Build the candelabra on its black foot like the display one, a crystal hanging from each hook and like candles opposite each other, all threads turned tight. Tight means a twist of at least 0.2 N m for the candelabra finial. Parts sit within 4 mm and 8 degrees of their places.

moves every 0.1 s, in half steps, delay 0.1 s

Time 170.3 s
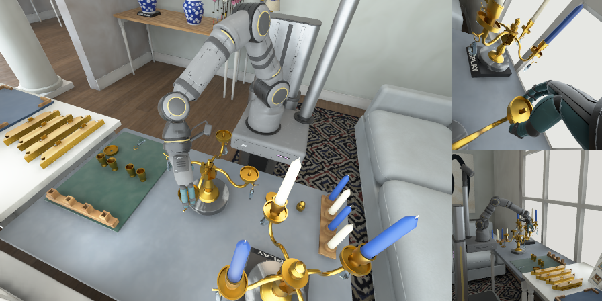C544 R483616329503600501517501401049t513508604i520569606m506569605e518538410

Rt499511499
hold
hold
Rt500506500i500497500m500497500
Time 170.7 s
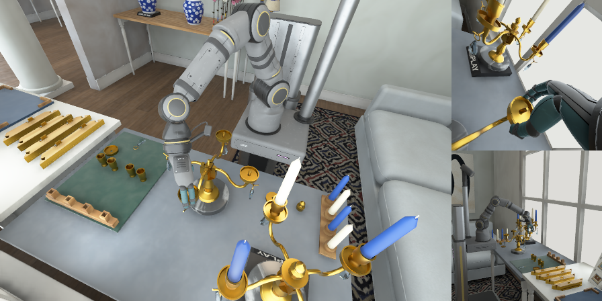C544 R483617329503600501517501401049t512508604i520569606m506569605e518538410

Rt501500500i500501500m500499500
Rt501499500m500501500
R500498500500502500500t501499500i500502500m500502500
R500476500t500498500i500502500m500503500
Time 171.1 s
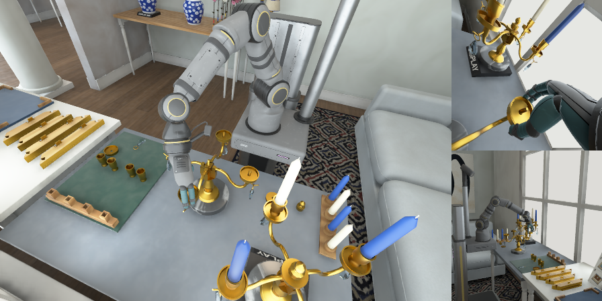C544 R483616329503600501517501401052t513506604i521570606m506571605e518538410

R495454503t500497500i500503500m500503500
R470446524500506500500t500494500i500507500m500507500
R442458550500514500500
R413480574500522500500
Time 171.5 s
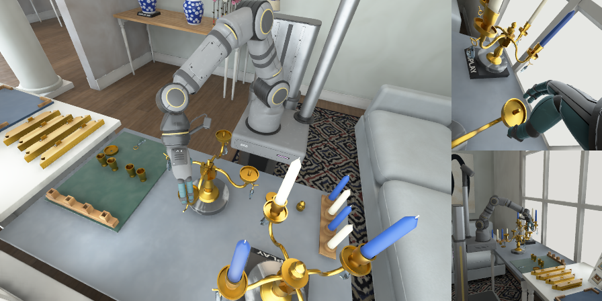C544 R481610331503600501515501401061t513502604i521576606m506576605e520537411

R397500588500526500500t500499500i499501500
R387514595500530500500
R385522599500532502500
R385526599502534502500
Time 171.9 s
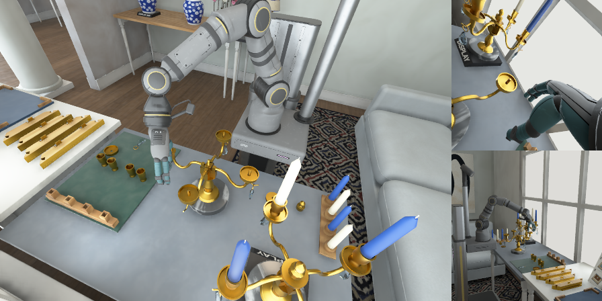C544 R466609344503600501501500400066t513500604i520578606m506579605e519537415

R385528599502536502500
R387528599502536500500
R385528599500538502500
R387532599500538502500
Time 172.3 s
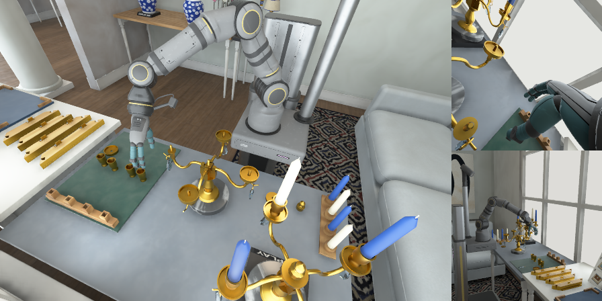C544 R448613359502600501482501402066t513500604i520578606m506579605e514539418

R389536597500538502500
R389542595502538502500
R389548595502538502500
R392554592502538502500
